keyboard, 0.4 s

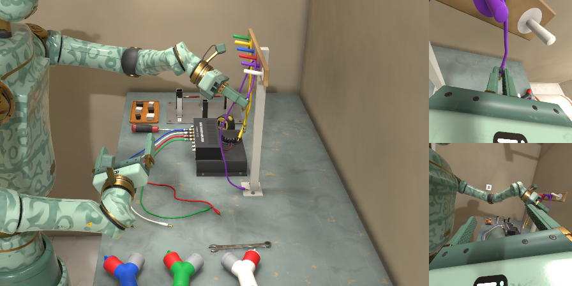R -178 624 1159, 2 -26 97, 91 -39 -12, 110. L 99 614 1409, 84 44 -33, -22 -28 -93, 10. Base. Camera 1759, 2 46 89, 100 -3 0

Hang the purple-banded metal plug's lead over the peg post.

L> a3 f87 s24 k6 e3 l3 x10
